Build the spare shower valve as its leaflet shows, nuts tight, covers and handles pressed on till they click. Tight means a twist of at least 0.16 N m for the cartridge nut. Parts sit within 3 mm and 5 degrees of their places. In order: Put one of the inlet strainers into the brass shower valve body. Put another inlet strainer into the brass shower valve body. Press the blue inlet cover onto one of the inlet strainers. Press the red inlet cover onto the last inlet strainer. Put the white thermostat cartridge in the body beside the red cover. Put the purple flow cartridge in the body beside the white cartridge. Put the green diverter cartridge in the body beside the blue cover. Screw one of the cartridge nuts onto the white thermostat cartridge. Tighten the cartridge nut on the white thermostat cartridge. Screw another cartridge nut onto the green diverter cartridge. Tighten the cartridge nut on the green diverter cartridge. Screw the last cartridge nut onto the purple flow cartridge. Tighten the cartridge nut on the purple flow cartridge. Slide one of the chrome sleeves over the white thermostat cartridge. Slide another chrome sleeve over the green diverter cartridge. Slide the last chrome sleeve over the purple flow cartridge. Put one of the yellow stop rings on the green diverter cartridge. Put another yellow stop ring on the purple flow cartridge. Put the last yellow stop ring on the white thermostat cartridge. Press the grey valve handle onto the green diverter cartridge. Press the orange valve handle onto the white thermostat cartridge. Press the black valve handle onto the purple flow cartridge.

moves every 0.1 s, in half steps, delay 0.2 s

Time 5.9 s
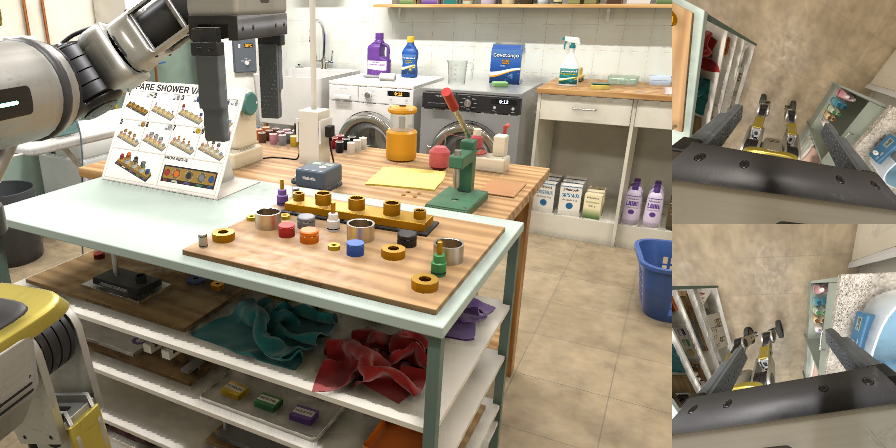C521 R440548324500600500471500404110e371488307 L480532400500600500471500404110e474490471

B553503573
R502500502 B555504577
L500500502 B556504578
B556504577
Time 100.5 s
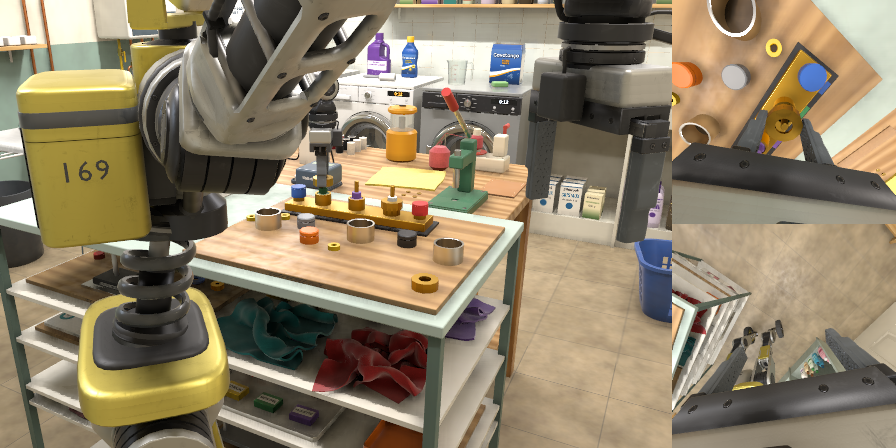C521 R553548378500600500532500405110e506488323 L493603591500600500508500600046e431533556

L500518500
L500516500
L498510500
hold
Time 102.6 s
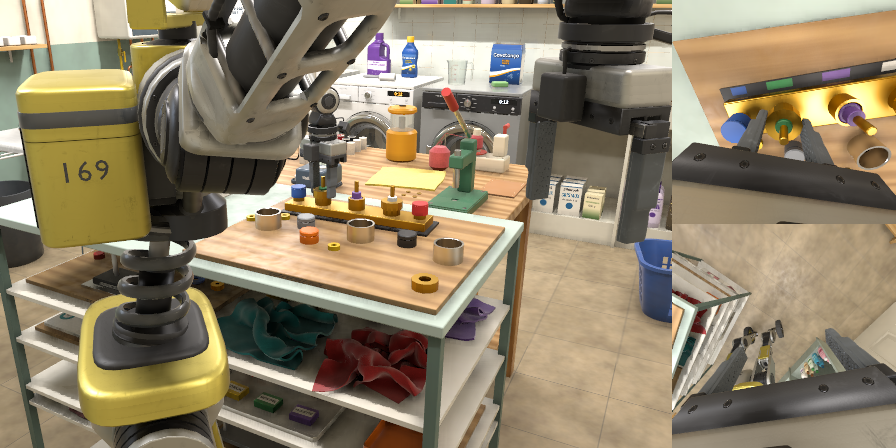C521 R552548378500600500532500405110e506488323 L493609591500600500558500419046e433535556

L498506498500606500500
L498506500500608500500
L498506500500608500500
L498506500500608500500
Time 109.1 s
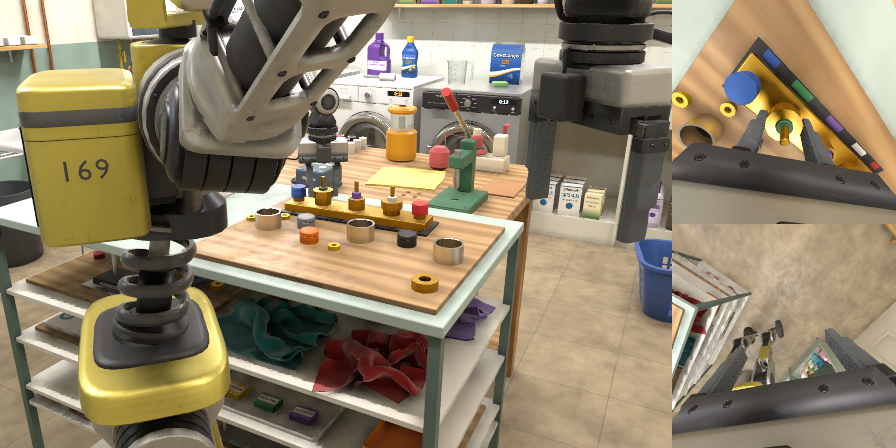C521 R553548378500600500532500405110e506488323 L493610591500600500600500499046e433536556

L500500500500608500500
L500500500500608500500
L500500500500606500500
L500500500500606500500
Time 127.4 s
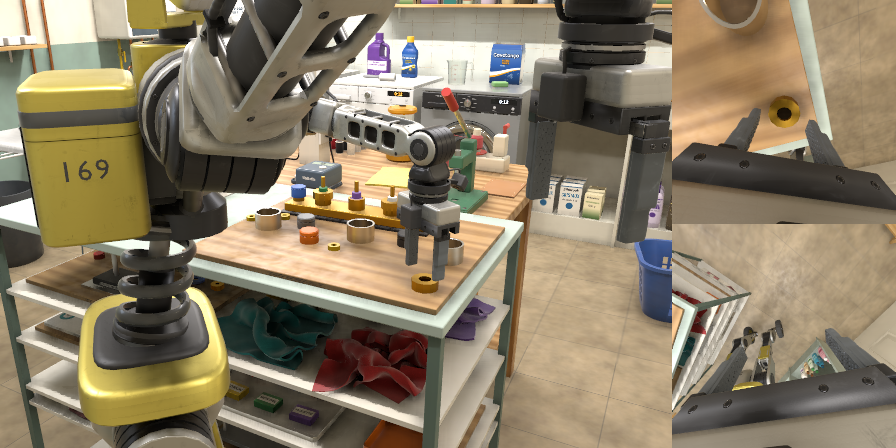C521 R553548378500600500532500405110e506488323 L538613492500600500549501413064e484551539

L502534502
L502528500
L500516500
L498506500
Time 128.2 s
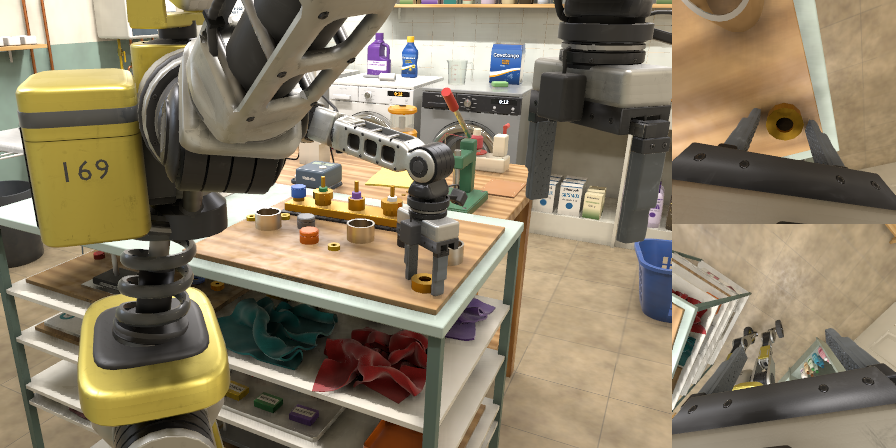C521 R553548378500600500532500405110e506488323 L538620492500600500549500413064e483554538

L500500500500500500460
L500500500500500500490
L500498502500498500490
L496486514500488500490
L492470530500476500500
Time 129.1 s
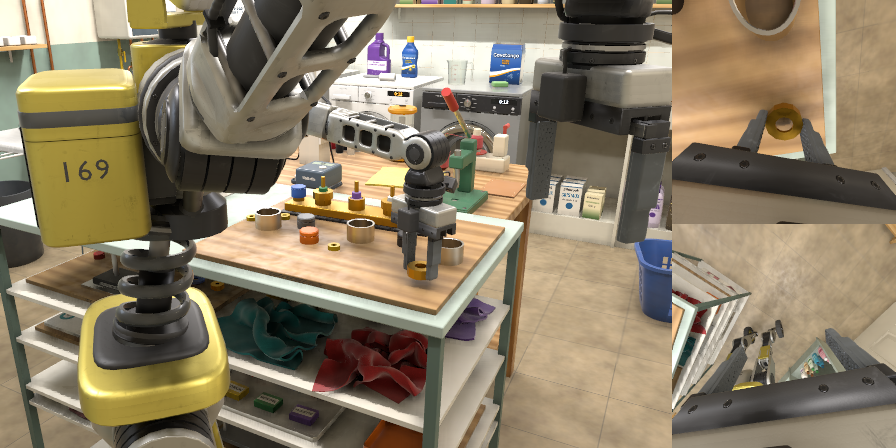C521 R553548378500600500532500405110e506488323 L536615499500600500563500423046e479552542

L471462600500420500500e436474532
L471464600500418500500e438476526
L471466602500416502500e444478520
L471466602500414502500e448480516
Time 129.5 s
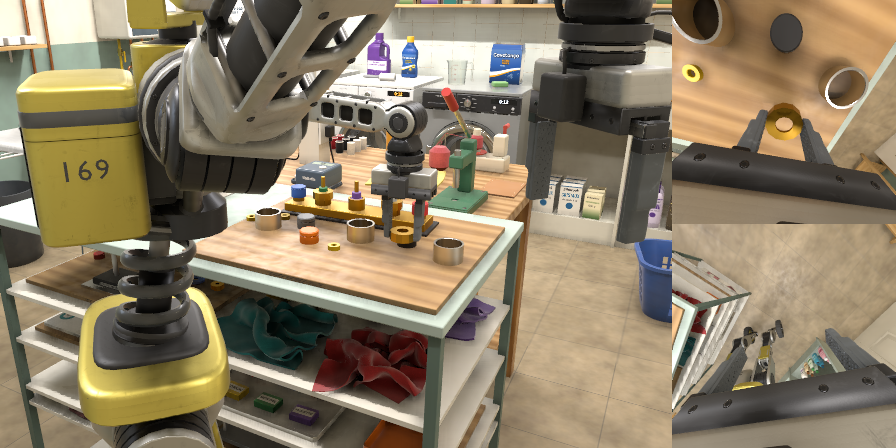C521 R553548378500600500532500405110e506488323 L530606520500600499594499467046e465546551

L471468602500414500500e450476514
L471470602502416500500
L471472602502416500500
L471474604500418500500
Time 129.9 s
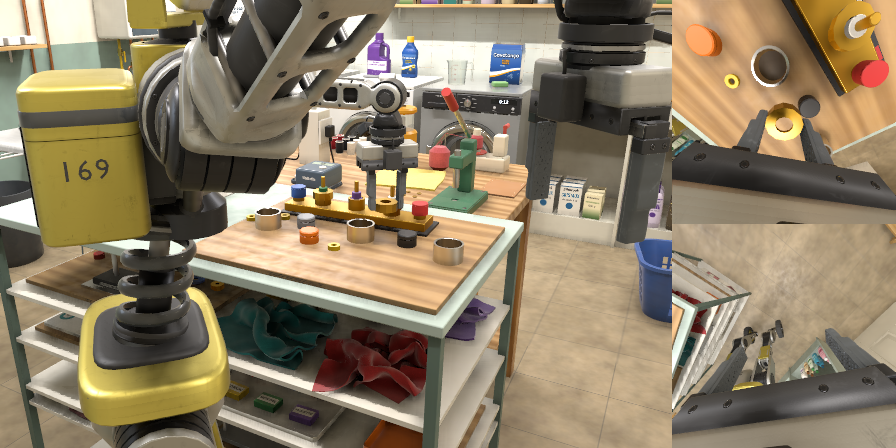C521 R553548378500600500532500405110e506488323 L524599542500600499595500530046e453541555

L471478604500422500500
L471482600500428500500
L474490588502440500500
L478500574502452500500
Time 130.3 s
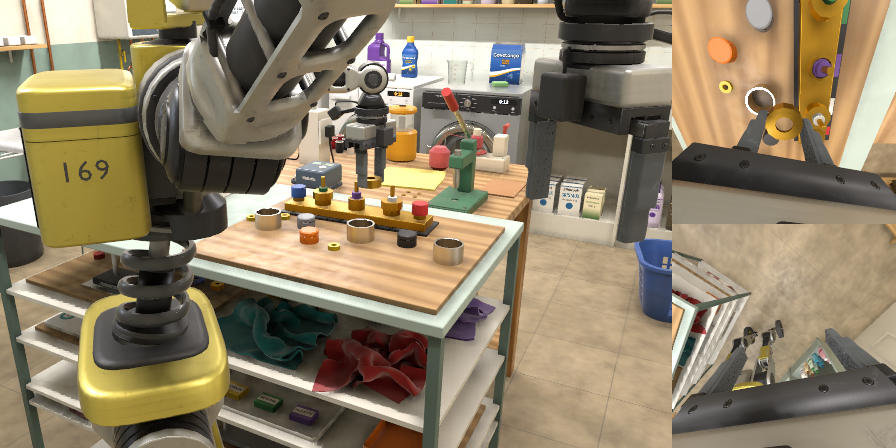C521 R553548378500600500532500405110e506488323 L518594564500600499561500579046e446538556

L484510552502466502500
L492518532500478500500
L498514514500490500500
hold
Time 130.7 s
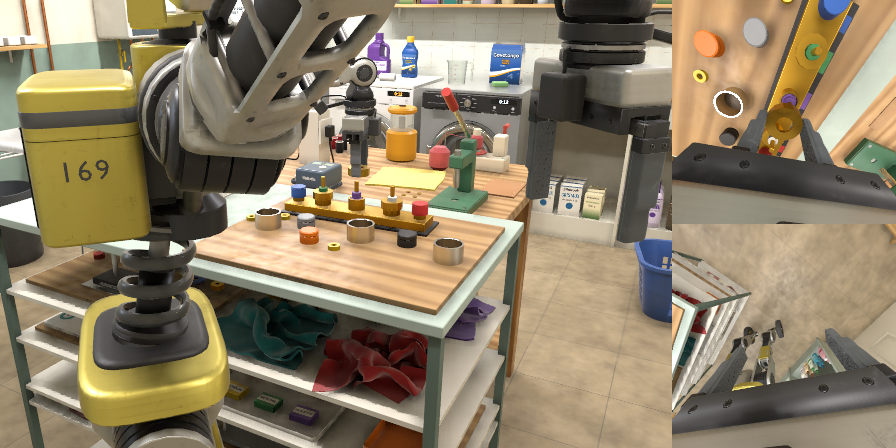C521 R553548378500600500532500405110e506488323 L513593580500600500528500596046e445538556

hold
hold
hold
L498520498
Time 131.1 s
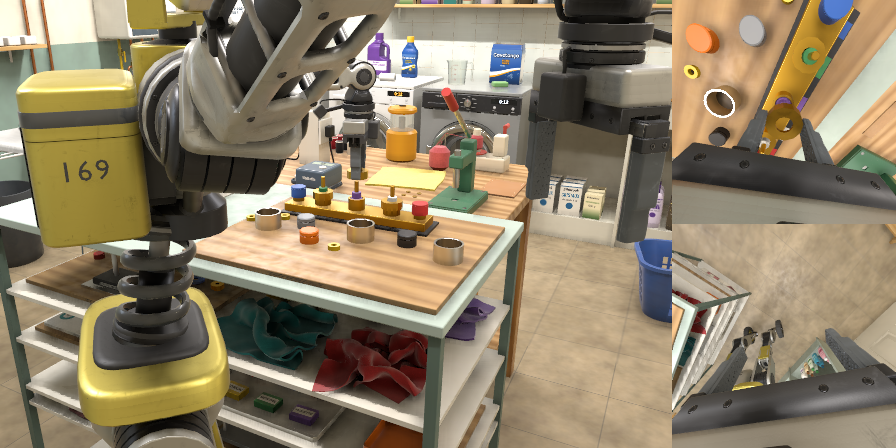C521 R553548378500600500532500405110e506488323 L513595582500600500523500597046e446538556

L498540498
L498548498
L500544500
L500534500
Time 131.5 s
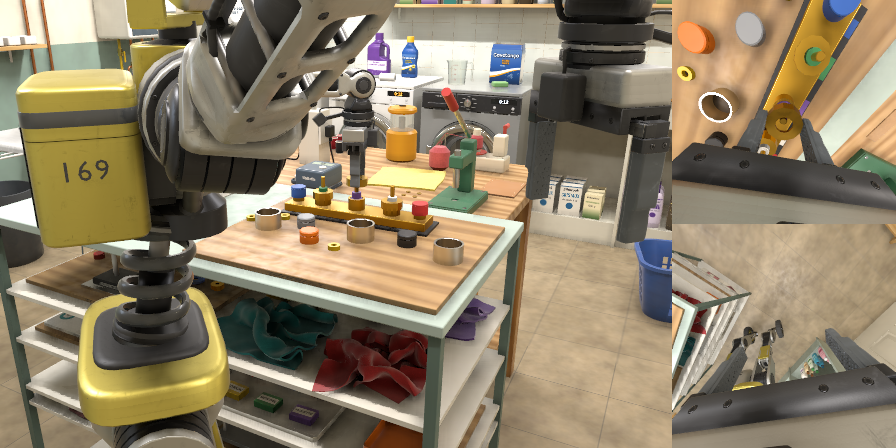C521 R552548378500600500532500405110e506488323 L512600582500600500524500597046e445539556

L500522500
L500518500
L500518500
L500512500
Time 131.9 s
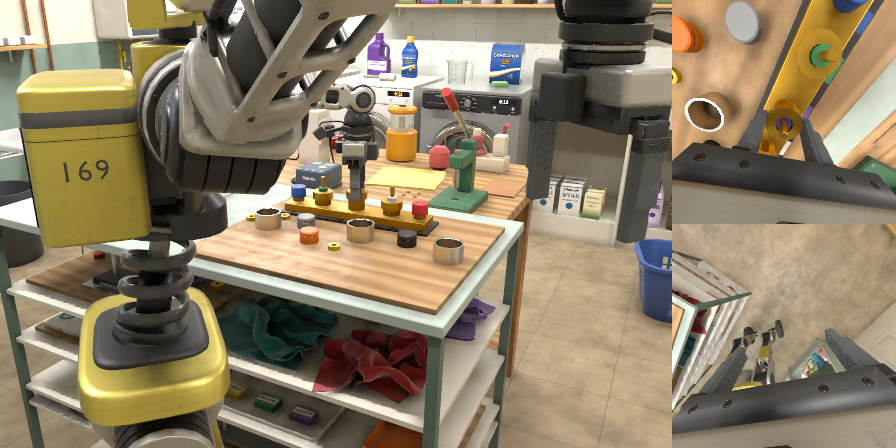C521 R553548378500600500532500405110e506488323 L512608582500600500524500597046e446542556

hold
hold
L500506500500542500500e498494500
L500506500500586500500
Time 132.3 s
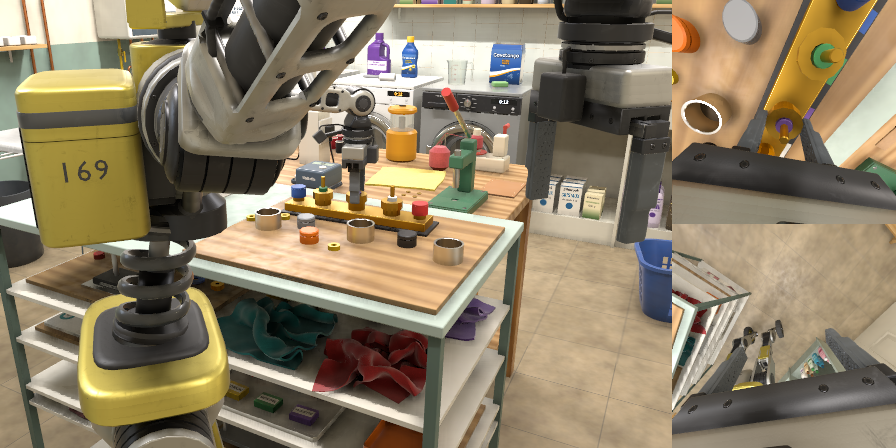C521 R552548377500600500532500405110e506488323 L512609582500600500524500597046e446542555

L500506500500604500500
L500506502500606500500
L502506502500608498500
L502506502500608498500
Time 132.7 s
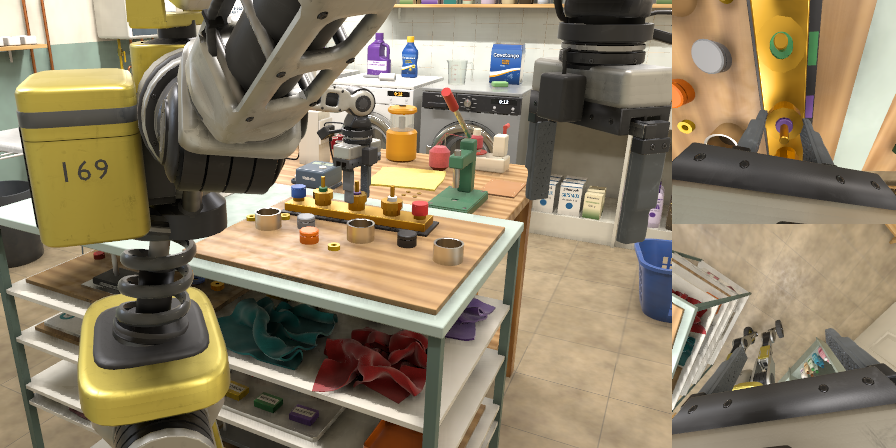C521 R552548377500600500532500405110e506488323 L512609582500600500566500575046e446542555

L502506502500608498500e498498500
L502506502500606498500
L502506502500606498500
L504506502500608498500
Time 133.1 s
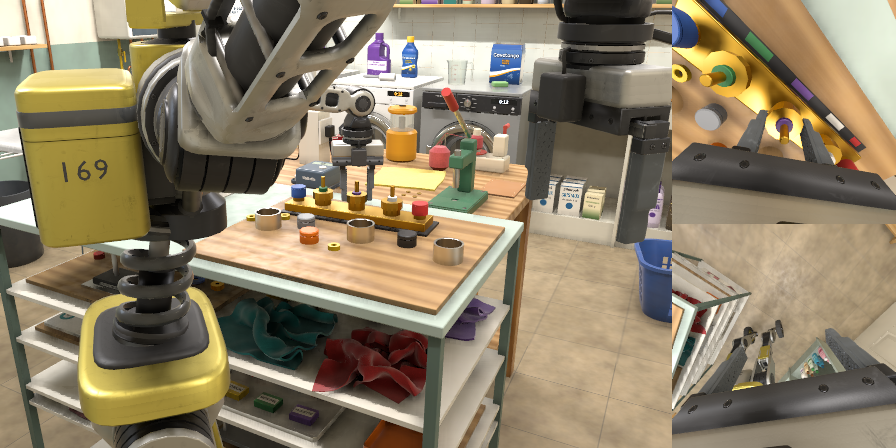C521 R552548377500600500532500405110e506488323 L512609581500600500600500497046e446542555

L504506502500608498500
L504506502500608498500e504494502
L504506502500608498500
L504506502500606498500
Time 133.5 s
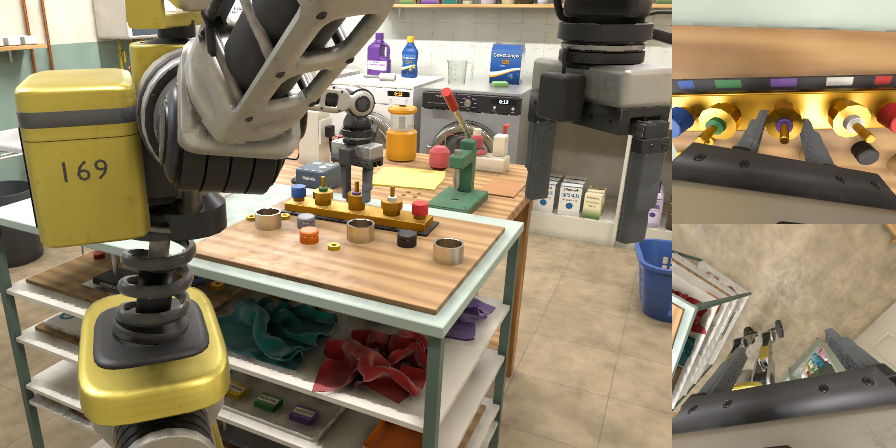C521 R552548377500600500532500405110e506488323 L512609582499600500569500428046e446542555

L506506502500606498500
L506506500500608498500
L506506500500608498500
L506506500498608500500
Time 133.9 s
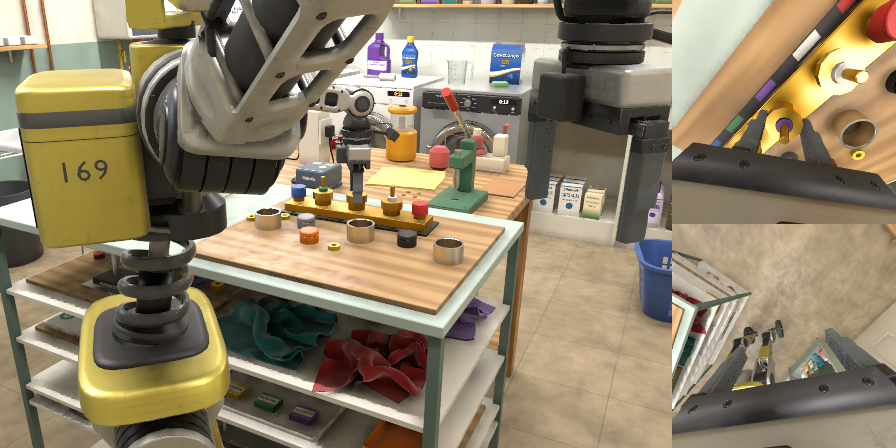C521 R552548377500600500532500405110e506488323 L512609582500600500499500400046e446541556

L506506500498608500500
L506506498500608500500e502494500
L504506498500606500500
L504506498498606500500
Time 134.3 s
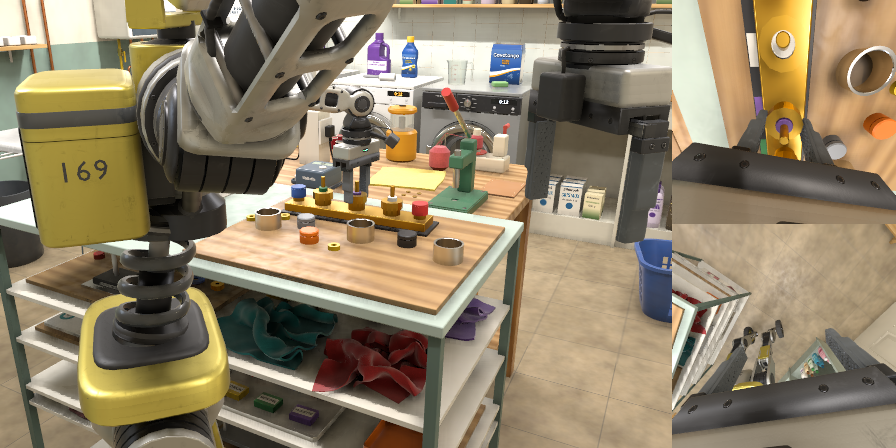C521 R552548377500600500532500405110e506488323 L512609582500600500429500430046e446541556

L504506498498608500500
L504506498500608500500
L504506498500608500500
L502506498500608500500
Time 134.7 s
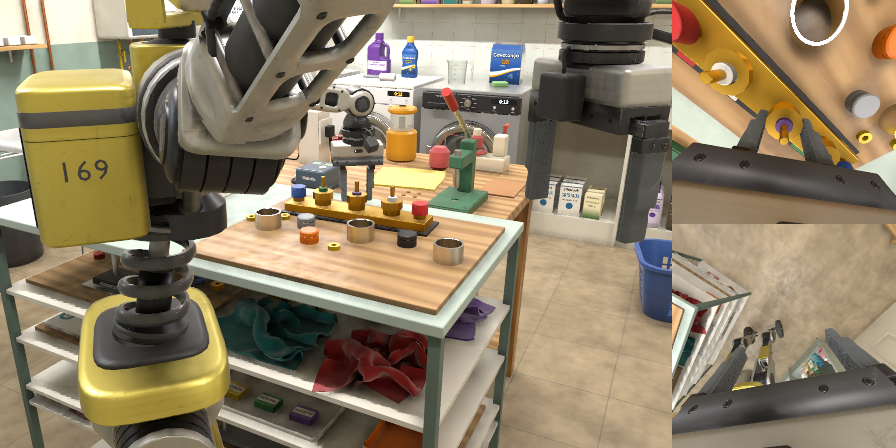C521 R552548378500600500532500405110e506488323 L512609582500600500400500500046e446541556

L502506498500608500500
L502506498500600500500
L502506498500564500500e502496500
hold
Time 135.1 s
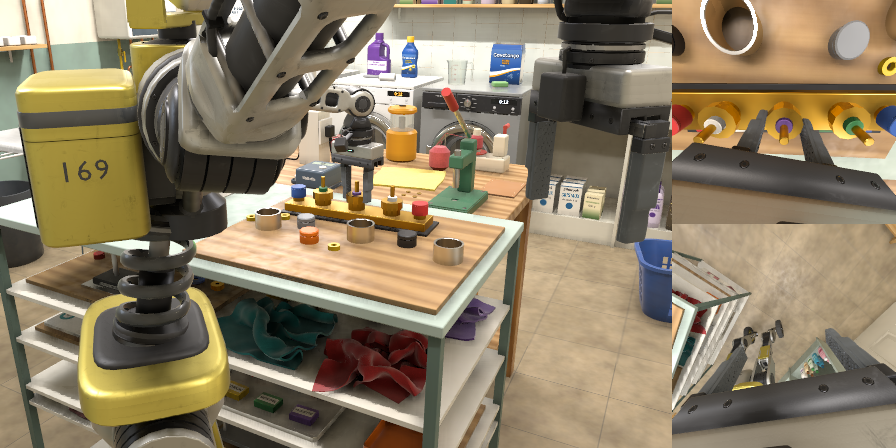C521 R552548378500600500532500405110e506488323 L512609582500600500429500570046e446541556

hold
L500506498500502500500
hold
L500500500500500500500
hold
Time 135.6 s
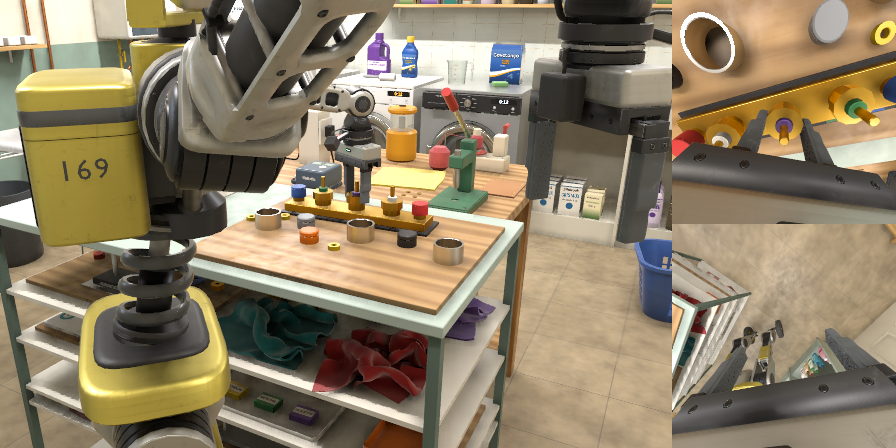C521 R552548378500600500532500405110e506488323 L512609582500600500443500582046e447540556

hold
hold
L500500500500500500515
L500500500500500500513
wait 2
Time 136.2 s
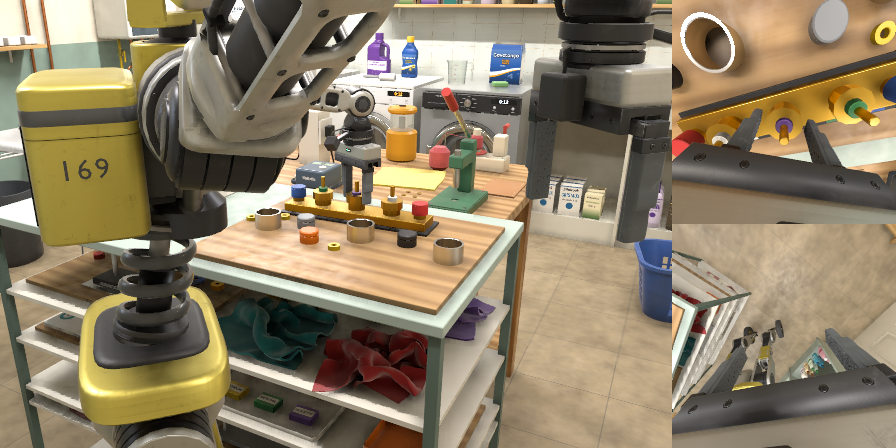C521 R553548378500600500532500405110e506488323 L512609582500600500443500582061e446540556

L500502500500496500500
L500502500500466500500
L498504500500424500500
L498504500500400500500
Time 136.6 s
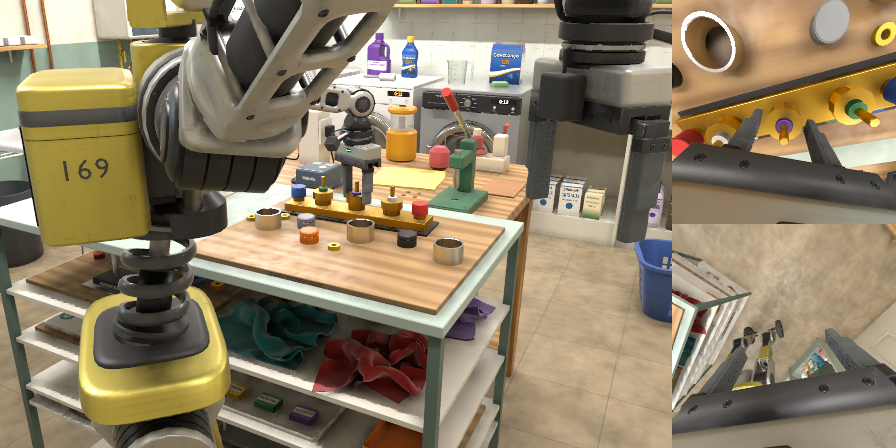C521 R553548378500600500532500405110e506488323 L512609582500600500440500580059e446540556

L500502500500394500500
L500500498500394500500
L500500498498394500500
L500498500498394500500e500498500
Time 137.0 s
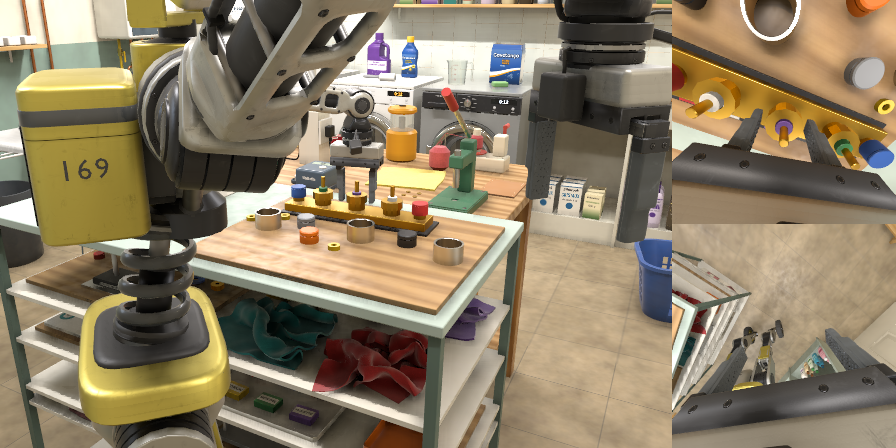C521 R552548378500600500532500405110e506488323 L512610582500600500402500521059e446541556

L500498500500394500500
L500500500500394500500
L500500500500394500500
L500500502500392502500
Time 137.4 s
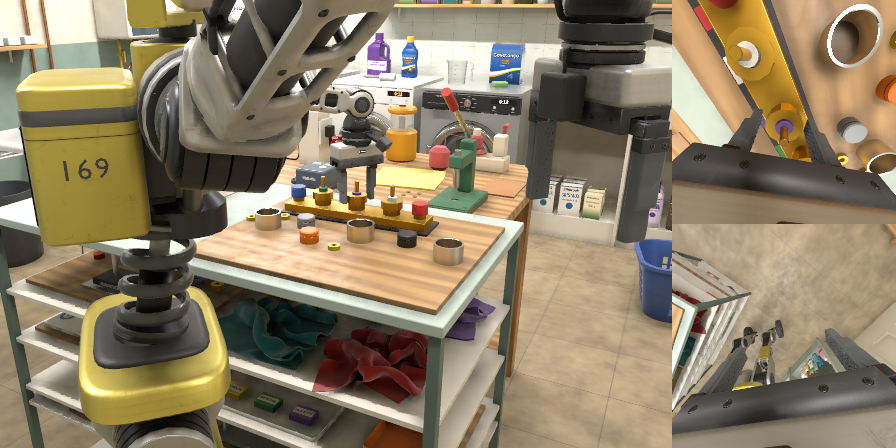C521 R553548378500600500532500405110e506488323 L512610582501600500416500446059e446541556

L500500500500394502500e504496500
L500500500500394500500
L500498500500394500500
L500500500498394500500
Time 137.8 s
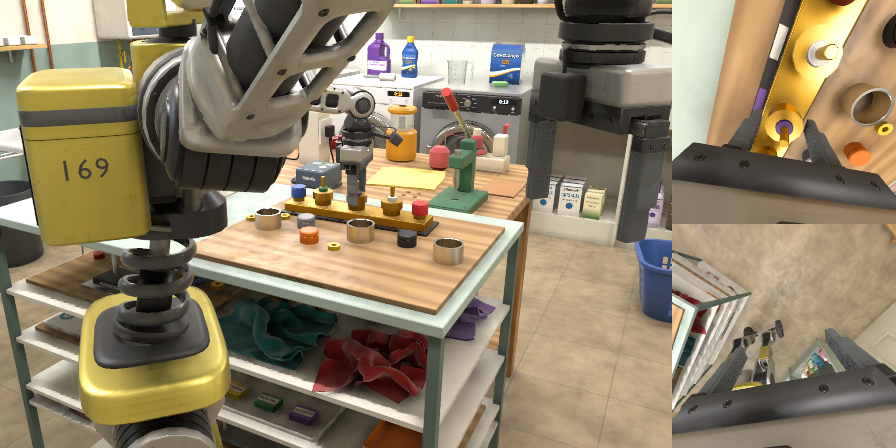C521 R553548378500600500532500405110e506487323 L512610582500600500479500402059e446541555

L500500500500394500500
L500500500500394500500
L500498500500394500500e498496500
L500500500500392500500
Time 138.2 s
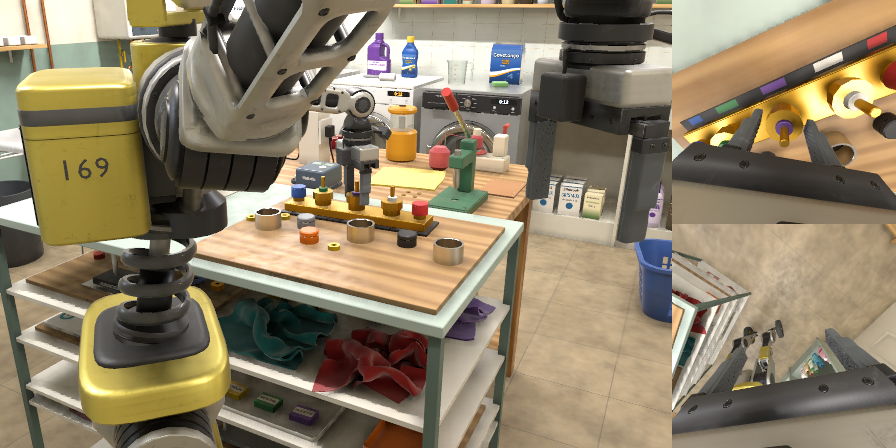C521 R553548378500600500532500405110e506487323 L512610582500600500554500416059e446542555

L500498500500392500500
L500500500500394500500
L500498500500394500500
L500500498500394500500
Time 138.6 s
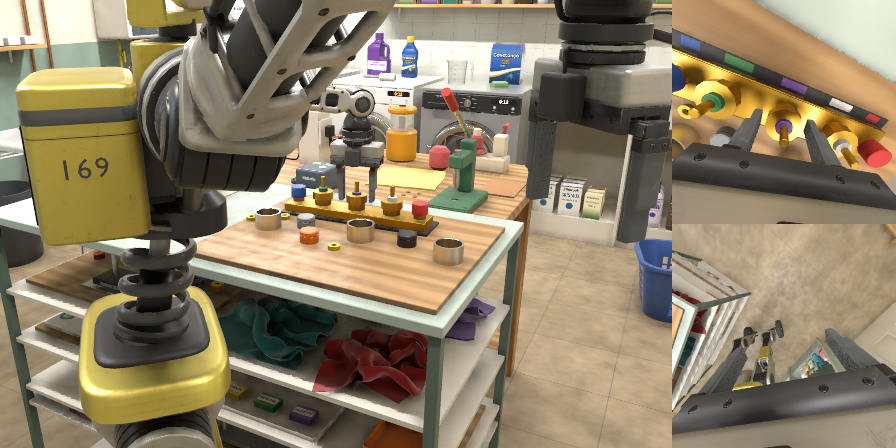C521 R553548378500600500532500405110e506487323 L512609582500600500598500480059e446542555

L500500498500396500500e502494502
L500500500500428500500
hold
hold
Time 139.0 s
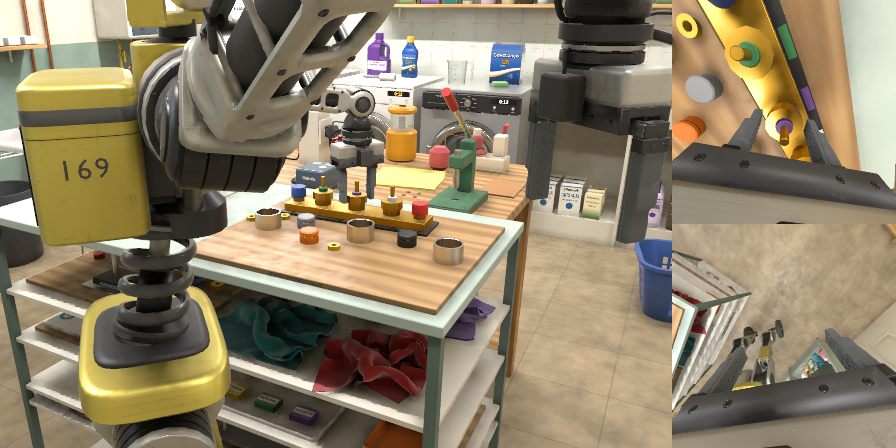C521 R552548378500600500532500405110e506488323 L512609582500600500586500552059e446542555

L500500500500500500500
hold
L500500500500500500460
L500500500500500500460
L500500500500500500460
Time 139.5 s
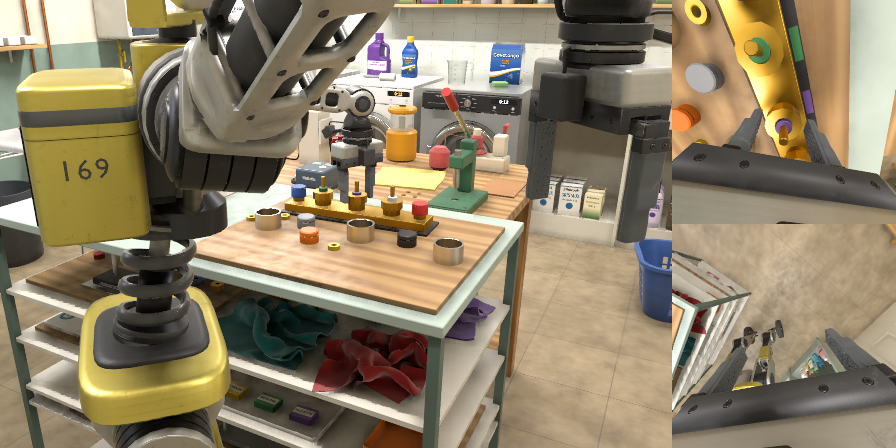C521 R553548378500600500532500405110e506488323 L512609582500600500582500557059e446541556

L500500500500500500490
L500500500500504500490
L500500500500536500490
L500500500500578498500
L500500500500600500500
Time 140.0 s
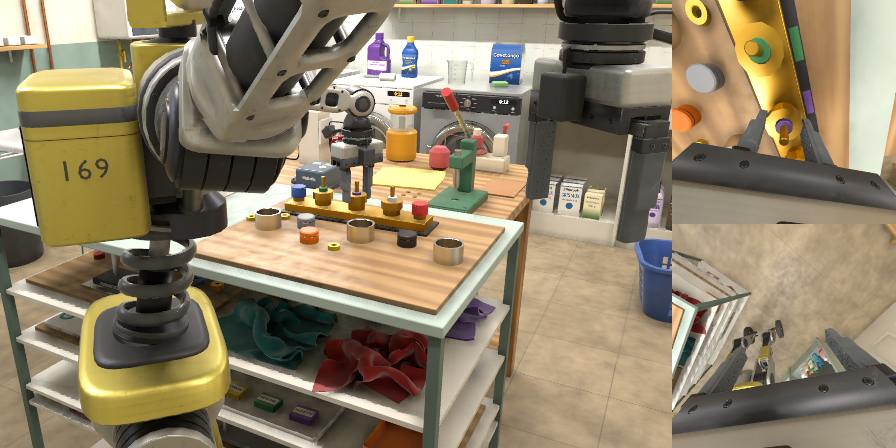C521 R553548378500600500532500405110e506488323 L512609582500600500583500556046e446541556

L500500500500606500500
L500500500500608500500
L500500500500608500500
L500500500500608500500
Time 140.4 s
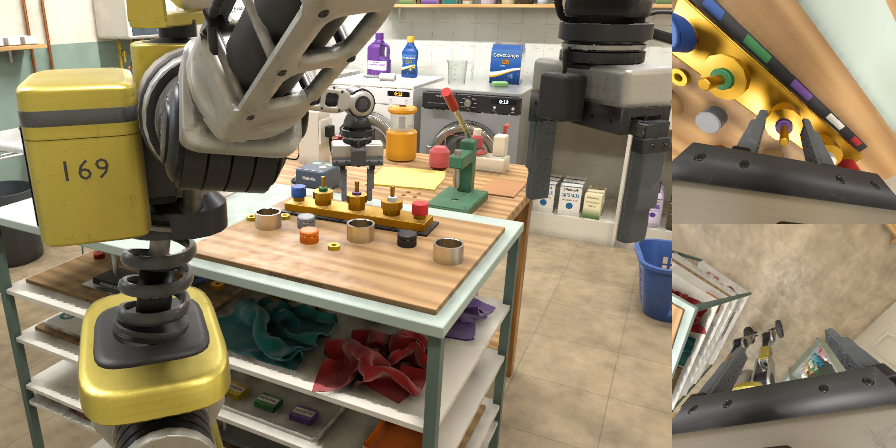C521 R553548378500600500532500405110e506488323 L512609582500600500600500494046e446542555

L500500500500608500500
L500500500500606500500e504494502
L500500500500606500500
L500500500500608500500
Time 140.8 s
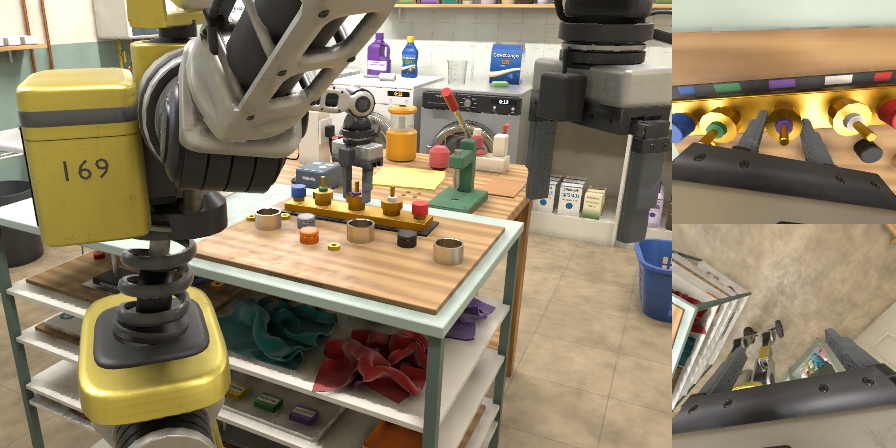C521 R553548378500600500532500405110e506488323 L512609582500600500565500424046e446542555

L500500500500608500500
L500500500500608500500
L500500500500608500500
L500500500500608500500
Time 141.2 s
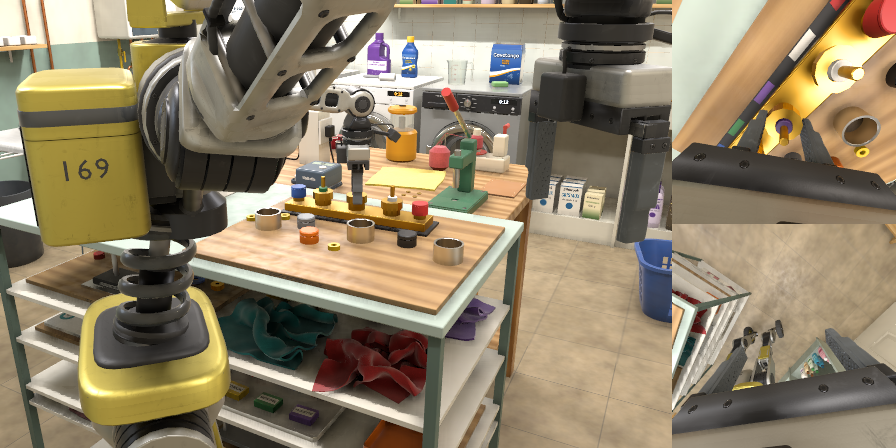C521 R553548378500600500532500405110e506488323 L512609582500600500492500400046e446541556

L500500500500606500500e504494502
L500500500500606500500
L500500500500608500500
L500500500500608500500
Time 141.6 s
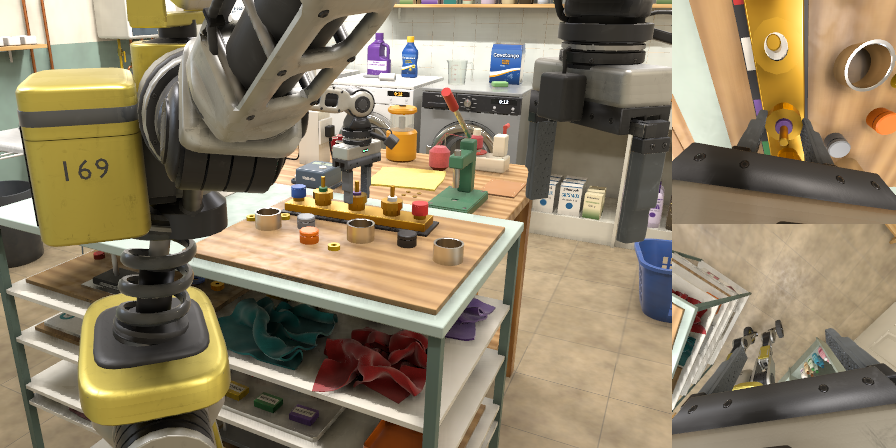C521 R553548378500600500532500405110e506488323 L512609582500600500430500428046e446541556

L500500500500608500500
L500500500500608500500
L500500500500608500500
L500500500500606500500
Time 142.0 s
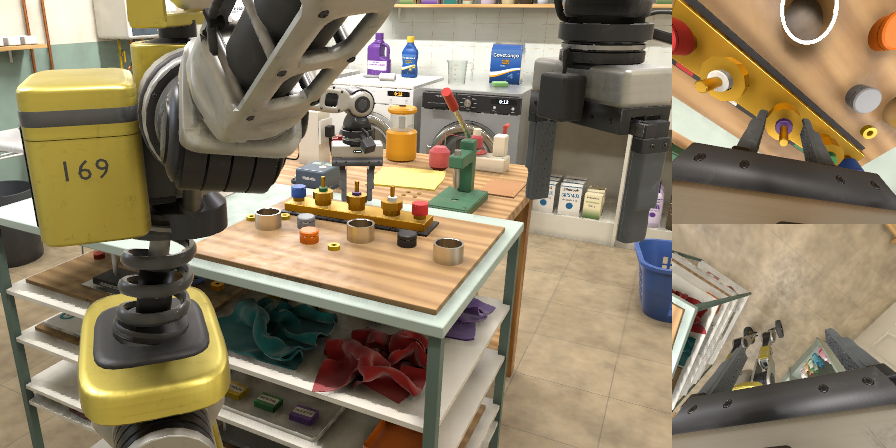C521 R552548378500600500532500405110e506488323 L512609582500600500400500509046e446541556

L500500500500604500500e500496500
L500500500500572500500
L500500500500530500500
hold
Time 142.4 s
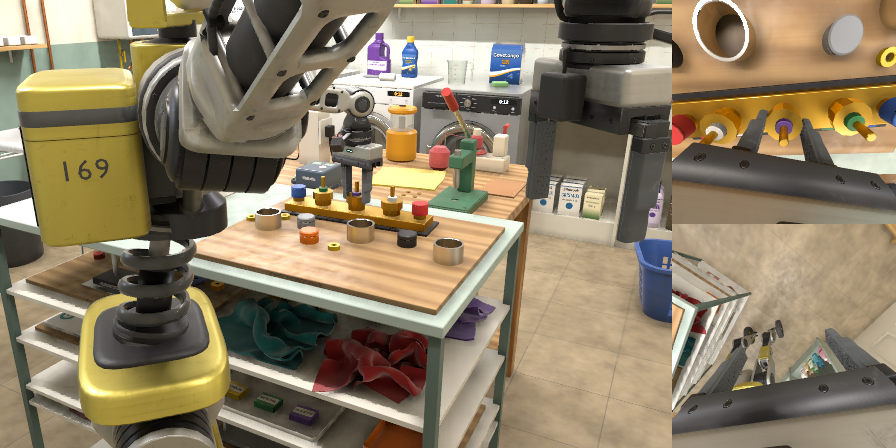C521 R553548378500600500532500405110e506488323 L512609582500600500436500576046e446541556

hold
L500500500500500500514
L500500500500500500513
hold
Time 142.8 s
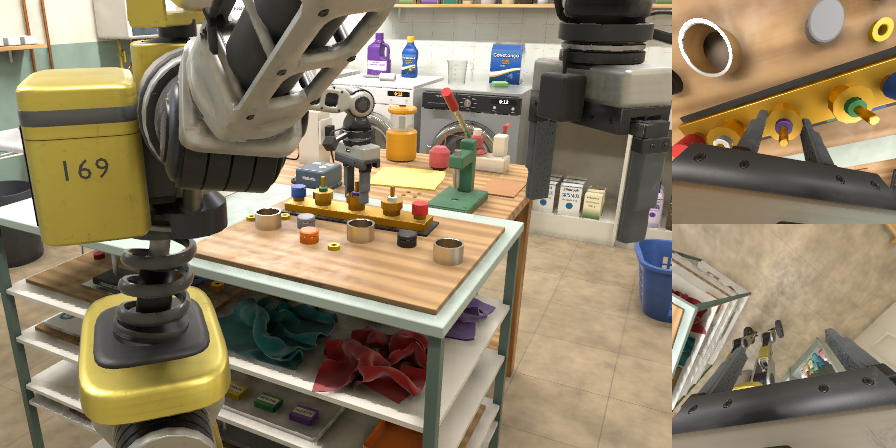C521 R553548378500600500532500405110e506488323 L512609582500600500446500584046e446541556

hold
L500500500500484500500
L500500500500444500500
L500500500500410500500
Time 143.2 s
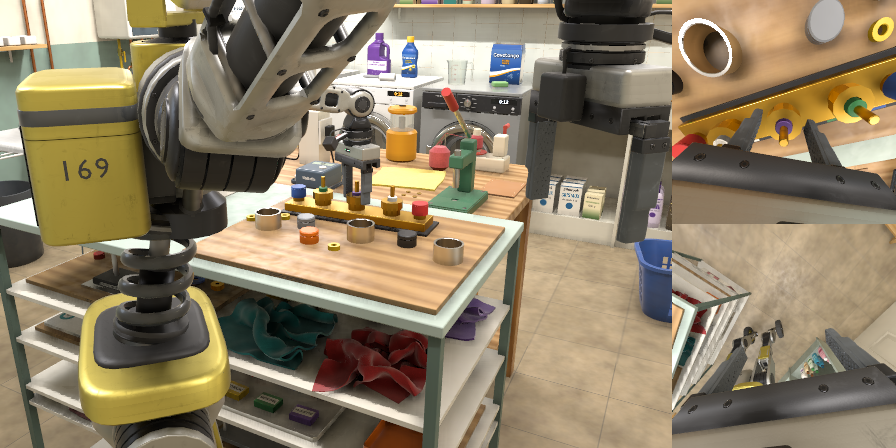C521 R553548378500600500532500405110e506488323 L512609582500600500446500584059e446541556

L500500500500396500500
L500500500500394500500e504496502
L500502500500394500500
L500500502500392500500
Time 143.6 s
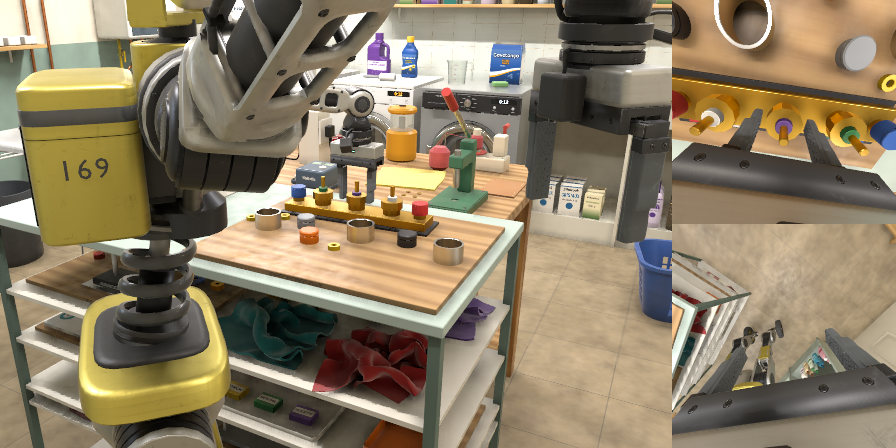C521 R553548378500600500532500405110e506488323 L512609582500600500410500543059e446541556

L500500500500392500500
L500500500500394500500
L500500500500394500500
L500500500498394500500
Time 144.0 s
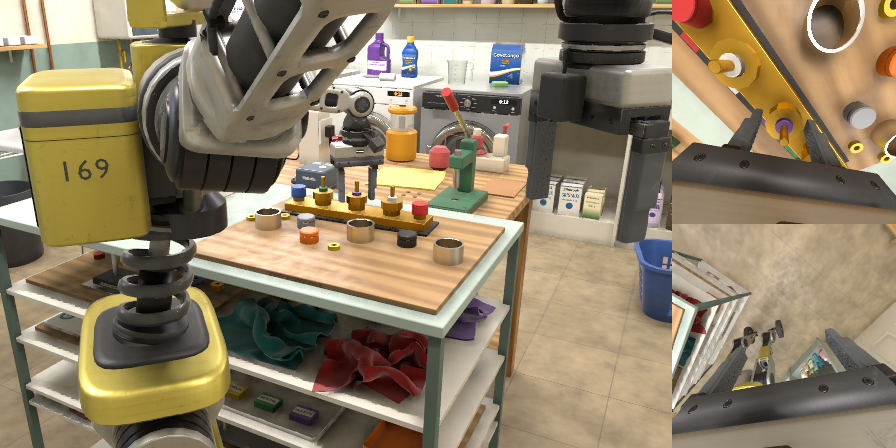C521 R552548378500600500532500405110e506488323 L512609582500600500403500475059e446541556

L500500500498394500500e500496500
L500500500500394500500
L500500500500394500500
L500500500500394500500
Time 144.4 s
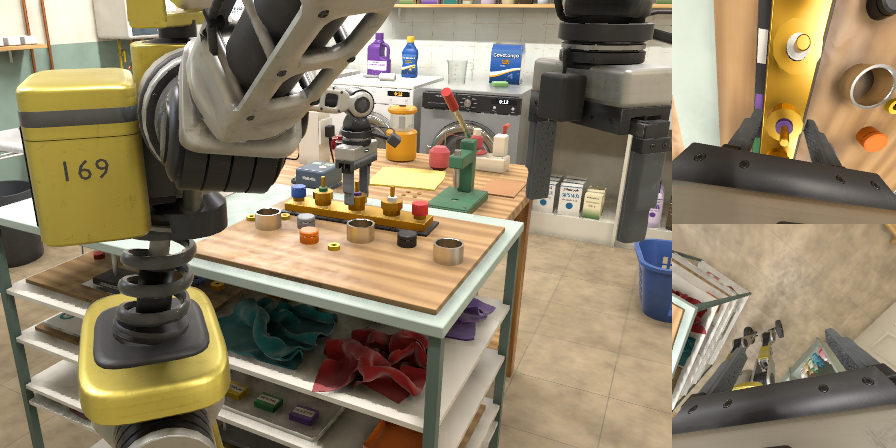C521 R553548378500600500532500405110e506488323 L512610582500600500449500414059e446541556

L500500500500392500500
L500500500498392500500
L500500500498394500500e500496500
L500500500500394502500
